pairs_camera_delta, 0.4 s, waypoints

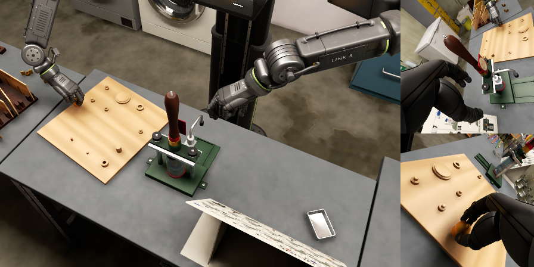R -435 -117 1230, -2 59 81, 89 37 -25, 20, tips 13 23 104, 20 56 105, 6 55 105, -9 34 51, -18 33 46. L 68 -50 859, -3 59 81, 100 -3 5, 50, tips 12 -8 104, 20 -70 106, 5 -71 105, -8 -34 56, -18 -33 50. Base. Camera 985, 2 -59 -81

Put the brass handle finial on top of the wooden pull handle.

R: position x=+56 y=-10 z=-78 rotation rx=+0.0 ry=+0.0 rz=-0.2 grip=-15 thumb thumb_x=+1 thumb_y=+17 thumb_z=-5 index index_x=-1 index_y=-8 index_z=-2 middle middle_x=-1 middle_y=-9 middle_z=-4 ring ring_x=+0 ring_y=+1 ring_z=-2 little little_x=+0 little_y=+1 little_z=-3 | L: position x=+1 y=+0 z=+1 rotation rx=+0.0 ry=+0.0 rz=+0.0 grip=-1 thumb thumb_x=+0 thumb_y=+0 thumb_z=+0 index index_x=+0 index_y=+1 index_z=+0 middle middle_x=+0 middle_y=+1 middle_z=+0 ring ring_x=+0 ring_y=+0 ring_z=+0 little little_x=+0 little_y=+0 little_z=+0
